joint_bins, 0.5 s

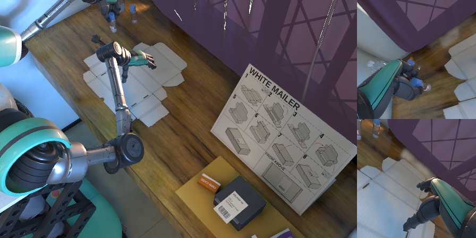R joints 56 11 -54 95 14 -91 54, 554 26 95, 0 0 -100, 100 0 0, 96, tips 15 -12 123, 21 106 124, 4 106 125, -13 107 122, -28 104 102. L joints 51 28 -18 84 25 -82 16, 653 288 131, -1 1 -100, -100 -8 1, 16, tips 15 -31 125, 21 -62 125, 4 -62 125, -12 -57 122, -28 -59 109. Torso joints 211. Base. Camera 22 -753 1185, 38 39 -84, 72 -70 0

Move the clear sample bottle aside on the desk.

128 128 128 128 128 128 128 255 128 128 128 128 128 128 128 128 128 128 128 128 128 128 128 128 128 128 128 128 128 128 4 128 128 128 128 128 128 128 128 128 128 128 128 128 128 128 128 131 143 130
